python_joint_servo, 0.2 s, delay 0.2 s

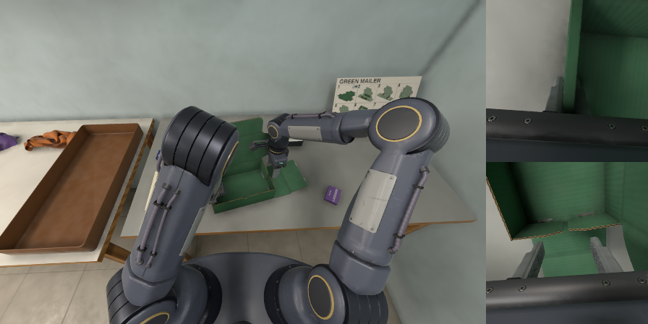R joints 0 42 18 94 -39 57 -63, 493 -120 106, 0 0 -100, 98 21 0, 65. L joints -52 56 -42 127 -1 -5 41, 419 133 21, 38 12 -92, 28 -96 -1, 9. Torso joints 533. Base. Head 0 52. Camera 47 -1 720, 61 0 -79, 0 -100 0
right.servo_j([-0.002, 0.741, 0.319, 1.642, -0.672, 0.994, -1.102])
right.gripper.move(0.065)
left.servo_j([-0.902, 0.973, -0.736, 2.220, -0.015, -0.079, 0.708])
left.gripper.move(0.009)
torso.move(0.533)
base.move(0.000, 0.000, 0.000)
head.move(0.001, 0.909)

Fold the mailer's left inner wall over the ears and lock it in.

right.servo_j([-0.032, 0.686, 0.220, 1.644, -0.593, 0.990, -0.749])
right.gripper.move(0.016)
left.servo_j([-0.909, 1.007, -0.737, 2.227, -0.003, -0.131, 0.718])
left.gripper.move(0.007)
head.move(0.001, 0.907)
